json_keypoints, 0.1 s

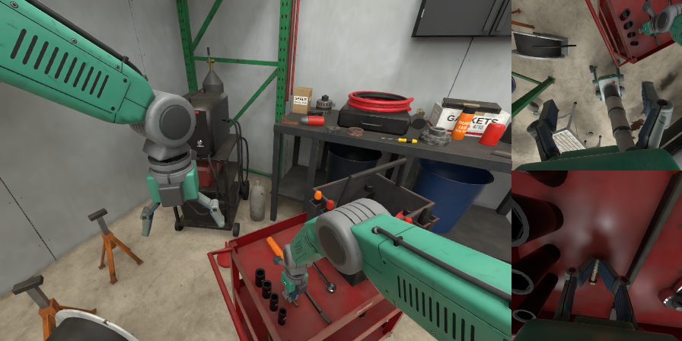R 558 -219 738, 0 0 -100, 29 -96 0, 8. L 469 63 1203, 0 0 -100, 0 -100 0, 116. Base. Head -10 30. Camera 134 -16 1516, 85 -15 -50, -17 -98 0
{"right": {"points": [558.3, -218.9, 857.8, 554.4, -206.2, 737.8, 562.4, -232.5, 737.9]}, "left": {"points": [468.8, 63.3, 1323.3, 468.6, -4.6, 1203.2, 468.6, 131.4, 1203.4]}, "base": [0.0, 0.0, 0.000], "head": [-0.173, 0.524]}

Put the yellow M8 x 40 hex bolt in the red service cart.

{"right": {"points": [558.8, -218.9, 857.8, 551.7, -196.0, 737.7, 566.0, -242.7, 737.9]}, "left": {"points": [468.7, 63.0, 1323.2, 468.6, -4.8, 1203.1, 468.7, 131.2, 1203.3]}}
